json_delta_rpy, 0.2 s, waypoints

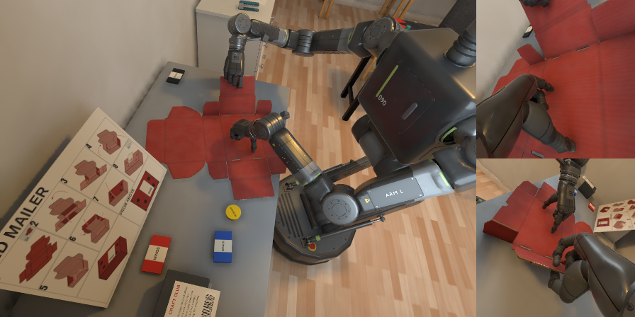R 444 -371 859, 0 2 -100, 23 97 2, 0, tips 17 37 108, 22 51 103, 6 45 62, -11 43 56, -22 42 50. L 449 -156 773, 1 -1 -100, -48 88 -1, 71, tips 16 13 122, 16 -103 125, 6 -43 75, -10 -40 66, -22 -39 60. Base. Camera 651 392 1503, -19 -53 -83, -98 19 10

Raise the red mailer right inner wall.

{"right": {"position": {"x": -0.2, "y": -13.6, "z": -7.0}, "rotation": {"roll": 3.6, "pitch": -1.0, "yaw": -0.5}, "thumb": {"thumb_x": 2.8, "thumb_y": 16.2, "thumb_z": -13.2}, "index": {"index_x": -1.4, "index_y": -6.1, "index_z": -2.4}, "middle": {"middle_x": 0.0, "middle_y": 0.3, "middle_z": 0.2}, "ring": {"ring_x": 0.4, "ring_y": -1.2, "ring_z": 0.2}, "little": {"little_x": 0.5, "little_y": -0.1, "little_z": 0.3}}, "left": {"position": {"x": -2.4, "y": 3.4, "z": -12.7}, "rotation": {"roll": 0.7, "pitch": 0.5, "yaw": 0.3}, "grip": 0.59, "thumb": {"thumb_x": 2.5, "thumb_y": -5.4, "thumb_z": 1.1}, "index": {"index_x": 1.1, "index_y": 11.3, "index_z": 2.6}, "middle": {"middle_x": 0.0, "middle_y": 0.0, "middle_z": -0.1}, "ring": {"ring_x": 0.0, "ring_y": 0.0, "ring_z": -0.1}, "little": {"little_x": 0.2, "little_y": 0.0, "little_z": -0.1}}, "base": {"forward": -0.1, "left": -0.1, "turn_left": 0.0}}
